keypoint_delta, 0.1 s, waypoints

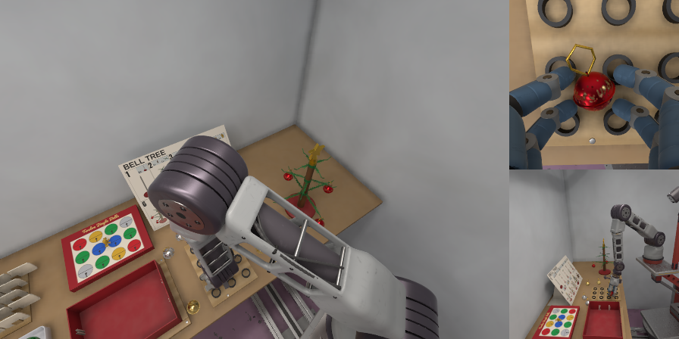R -122 905 258, -13 97 20, 84 0 54, 35, tips 18 -26 147, 18 26 147, -18 26 147, -18 -25 147. Base. Camera 939, 0 78 63, 100 0 0

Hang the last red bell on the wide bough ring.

R500504500508499505492499495t500507500i500497500m500496500r500503500 B499500500
